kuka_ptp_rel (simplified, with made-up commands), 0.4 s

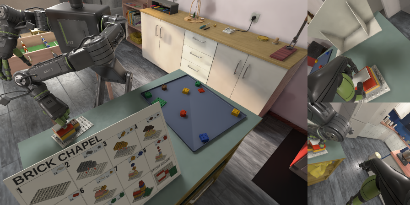R joints 109 47 -87 137 -106 92 -91, 379 -132 226, 0 0 -100, 100 0 0, 96, tips 15 -12 123, 21 106 124, 4 106 125, -13 107 122, -28 104 102. L joints 96 13 -109 86 74 -103 138, 513 111 73, -4 3 -100, -39 -92 -1, 16, tips 16 -26 106, 17 -68 108, 6 -45 63, -10 -43 56, -22 -42 51. Torso joints 420. Base. Camera 859 588 626, -71 -16 -69, -22 98 1

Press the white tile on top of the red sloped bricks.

R: PTP_REL {A1 0.06, A2 0.02, A3 0.05, A4 0.18, A5 0.06, A6 0.07, A7 0.14}
L: PTP_REL {A1 0.27, A2 0.02, A3 0.26, A4 0.19, A5 0.18, A6 -0.34, A7 0.01}
L: GRIP(0.4)
